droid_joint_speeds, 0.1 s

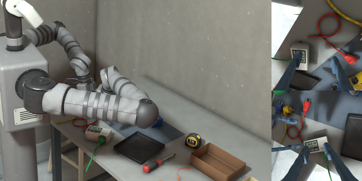R joints 86 41 -93 131 -124 78 -152, 392 -34 147, 10 37 -92, 67 -71 -21, 40. L joints 86 40 -100 135 -138 89 -156, 376 81 99, 16 -17 -97, 74 67 0, 82. Camera -301 -1463 1089, 45 77 -46, 88 -48 6

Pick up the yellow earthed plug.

[-0.56, 0.20, 0.53, -0.15, 0.23, -0.97, 0.32, 0.65, 0.55, 0.26, -0.65, -0.06, 0.15, -0.36, -0.38, 0.53]
